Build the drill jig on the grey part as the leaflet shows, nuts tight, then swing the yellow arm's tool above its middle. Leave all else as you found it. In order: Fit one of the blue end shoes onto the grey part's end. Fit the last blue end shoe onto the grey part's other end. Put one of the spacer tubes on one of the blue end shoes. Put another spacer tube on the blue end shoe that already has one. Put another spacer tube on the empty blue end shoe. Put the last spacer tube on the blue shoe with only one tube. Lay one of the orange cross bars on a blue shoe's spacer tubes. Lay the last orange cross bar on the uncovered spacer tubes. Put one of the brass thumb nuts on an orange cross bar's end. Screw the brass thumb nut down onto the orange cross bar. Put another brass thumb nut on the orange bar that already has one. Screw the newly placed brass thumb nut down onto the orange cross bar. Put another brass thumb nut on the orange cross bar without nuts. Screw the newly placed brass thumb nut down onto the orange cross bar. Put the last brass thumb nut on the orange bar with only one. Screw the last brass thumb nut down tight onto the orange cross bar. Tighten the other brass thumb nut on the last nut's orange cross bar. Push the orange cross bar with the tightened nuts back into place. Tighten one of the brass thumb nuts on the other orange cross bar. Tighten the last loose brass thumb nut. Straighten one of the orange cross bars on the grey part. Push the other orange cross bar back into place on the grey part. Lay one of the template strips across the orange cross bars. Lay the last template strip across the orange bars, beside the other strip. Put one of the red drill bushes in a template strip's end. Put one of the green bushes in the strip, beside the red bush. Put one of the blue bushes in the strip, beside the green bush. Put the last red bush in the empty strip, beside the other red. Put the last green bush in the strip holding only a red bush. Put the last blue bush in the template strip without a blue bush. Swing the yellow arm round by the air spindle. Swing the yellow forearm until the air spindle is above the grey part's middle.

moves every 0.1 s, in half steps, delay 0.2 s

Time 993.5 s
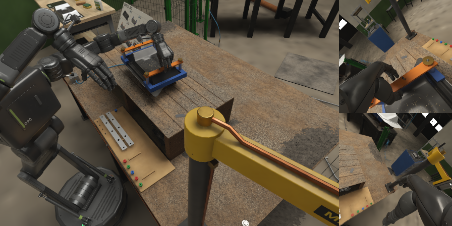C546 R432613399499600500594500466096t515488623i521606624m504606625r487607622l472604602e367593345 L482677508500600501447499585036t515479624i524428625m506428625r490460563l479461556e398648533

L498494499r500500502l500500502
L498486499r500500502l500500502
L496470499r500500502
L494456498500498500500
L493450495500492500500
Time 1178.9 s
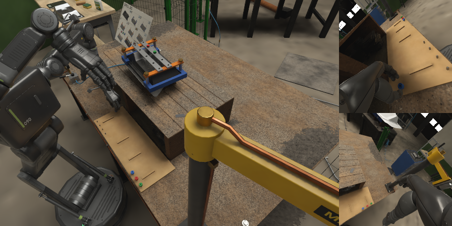C546 R431612399500600500594500466096t515488623i521606624m504606625r487607622l472604602e367593345 L389761517500600500426500567031t515476624i523430626m507430626r490460566l479461559e367638549

L501498498
L502498501
hold
L501498498
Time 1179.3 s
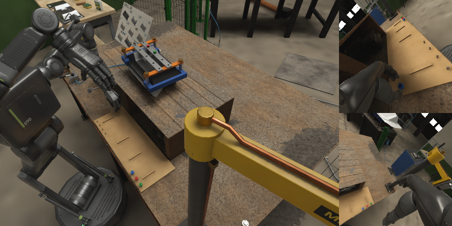C546 R431613399500600500594500466096t515488623i521606624m504606625r487607622l472604602e367593345 L390761517500600500426500567031t515476624i523430626m507430626r490460566l479461559e367638549

hold
hold
L501508498
L501518496
L501524498
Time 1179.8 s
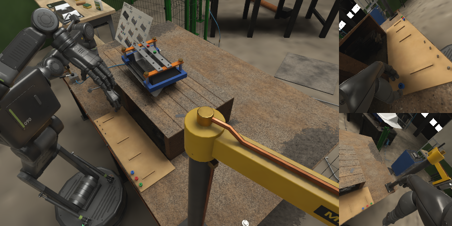C546 R431612399500600500594500466096t515488623i521606624m504606625r487607622l472604602e367593345 L390762517500600500426500567031t515476624i523430626m507430626r490460566l479461559e368638549

L501524498
hold
L500504496
hold
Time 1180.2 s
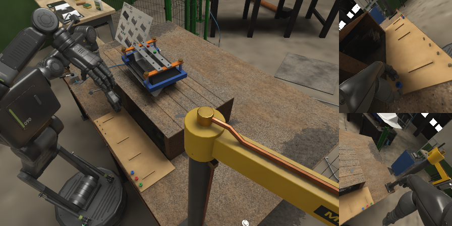C546 R431613399500600500594500466096t515488623i521606624m504606625r487607622l472604602e367593345 L390767517500600500426500567031t515476624i523430626m507430626r490460566l479461559e370643549

L499498497
hold
Lt500495500i500506500m500506500
hold
Lt500495500i500506500m500506500
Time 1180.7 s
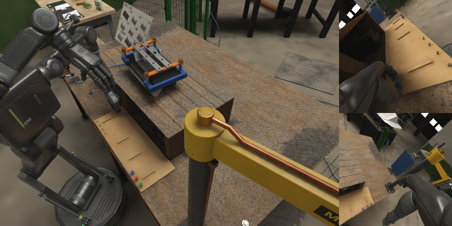C546 R431613399500600500594500466096t515488623i521606624m504606625r487607622l472604602e367593345 L390767517500600500426500567031t515476624i523431626m507430626r490460566l479461559e370643549

Lt500495500i500506500m500506500
Li500506500m500506500
Lt500496500i500507500m500506500
Lt499500500i500507500m500506500
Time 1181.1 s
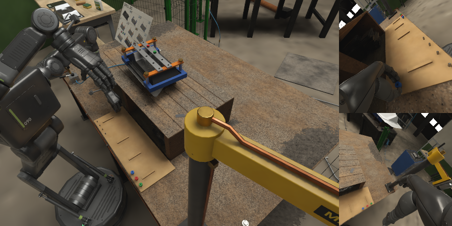C546 R431613399500600500594500466096t515488623i521606624m504606625r487607622l472604602e367593345 L390767517500600500426500567016t515469625i523439626m507439626r490460566l479461559e370643549

Lt500495499i500503499m499502499
Lt501488496i499503497m499503497r500499498l500499498
Lt502481494i499505497m499505496r500500497l501499497
Lr500500497
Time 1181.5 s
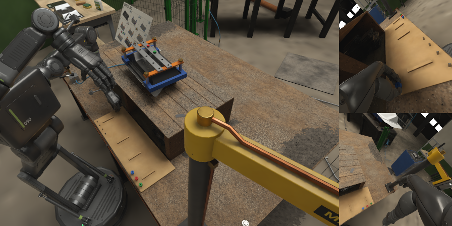C546 R431613399500600500594500466096t515488623i521606624m504606625r487607622l472604602e367593345 L390767517500600500426500567012t515470625i524444626m506442626r490460566l478461559e370643549

Lt501485495i498508497m500508497r500500497l501499498
Lt501487496i498509497r500500497l500500498
Lr500500497l500500498
Li498509497r500500497l500500498
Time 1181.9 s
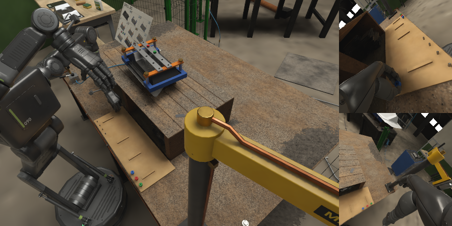C546 R431613399500600500594500466096t515488623i521606624m504606625r487607622l472604602e367593345 L390767517500600500426500567009t516466624i524442625m506442625r490460562l479460556e370643549

L501496498
L501490498t501486495r500499497l500499498
L501484498
L499478497
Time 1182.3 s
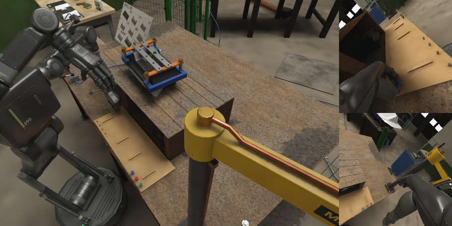C546 R431613399500600500594500466096t515488623i521606624m504606625r487607622l472604602e367593345 L390767517500600500426500567009t516467624i524443625m506442625r490460559l479460553e370642549

L500472496m500507497r499499499l500499499
L499456491500502500500
L503442482500506500500
L506426462500512500500r500498499
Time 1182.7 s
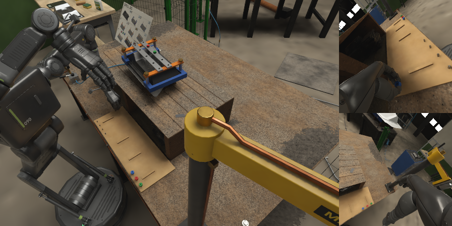C546 R431613399500600500594500466096t515488623i521606624m504606625r487607622l472604602e367593345 L390762517500600500426500567009t515467624i524443625m506442625r490459557l478459551e367637549

L512416440500516500500
L520412429500516500500
L529416428500514500500
L540418434500506500500
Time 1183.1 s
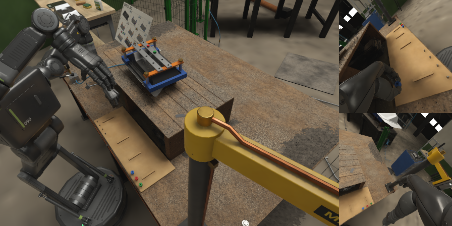C546 R431612399500600500594500466096t515488623i521606624m504606625r487607622l472604602e367593345 L392747509500600500432500573009t515467624i524443625m506442625r490457556l478458551e361625548

L551418444499496502500e443488504
L558416458499486502500e426512511
L564412471498478499500
L568412485499472497500
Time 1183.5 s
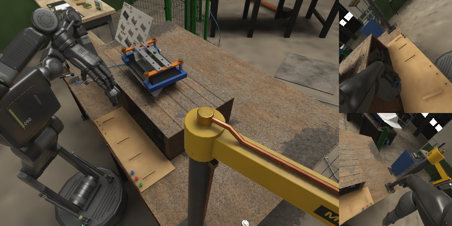C546 R431613399499600500594500466096t515488623i521606624m504606625r487607622l472604602e367593345 L401730497500600501433499575009t515467624i524443625m506442625r490457556l478458551e349621549

L568414495500470500500
L569412504500470500500
L567410510500474500500e491504501
L563408515500478500500e493504502
